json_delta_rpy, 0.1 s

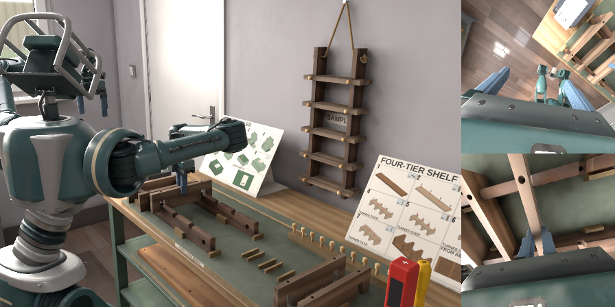R 429 -135 107, 0 0 -100, -41 -91 0, 15. L 408 254 356, 0 0 -100, 0 -100 0, 110. Base. Camera -692 -939 643, 84 46 -28, 48 -88 0

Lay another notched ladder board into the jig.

{"right": {"position": {"x": -0.1, "y": 0.0, "z": -6.9}, "grip": 0.08}}
